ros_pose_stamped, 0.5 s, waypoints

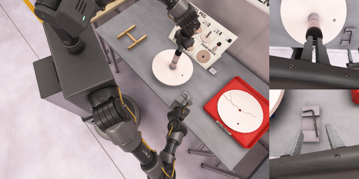R 499 -281 83, 62 31 -72, 45 -89 0, 50. L 580 4 289, 0 -1 -100, 11 -99 1, 9. Base. Camera 124 -399 1086, 11 33 -94, 91 -41 -3
right_pose: {position: {x: 0.4988, y: -0.2805, z: 0.0832}, orientation: {x: -0.902, y: -0.214, z: -0.365, w: 0.087}}
right_gripper: {position: 0.0504}
left_pose: {position: {x: 0.5803, y: 0.0036, z: 0.2894}, orientation: {x: 0.998, y: 0.057, z: 0.000, w: 0.003}}
left_gripper: {position: 0.0086}
base: {forward: 0.0000, left: 0.0000, turn_left: 0.000}

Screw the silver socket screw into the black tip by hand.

right_pose: {position: {x: 0.4986, y: -0.2809, z: 0.0819}, orientation: {x: -0.902, y: -0.214, z: -0.365, w: 0.088}}
left_pose: {position: {x: 0.5802, y: 0.0035, z: 0.2900}, orientation: {x: 1.000, y: 0.003, z: 0.000, w: 0.001}}
left_gripper: {position: 0.0000}
base: {forward: 0.0000, left: 0.0000, turn_left: -0.001}
